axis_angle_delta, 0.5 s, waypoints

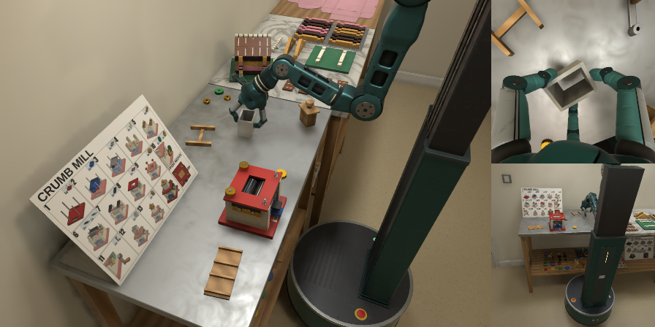R 481 16 941, 26 -18 -95, -76 -65 -8, 59, tips 0 -38 152, 32 19 152, -33 19 152. Base. Camera 89 965 1700, 28 -67 -69, -92 -39 0

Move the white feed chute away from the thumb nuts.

position: 0.0 0.0 -0.9; gripper: 4.4; thumb: 0.0 1.2 -0.2; index: -1.3 -0.7 -0.4; middle: 1.3 -1.0 -0.5
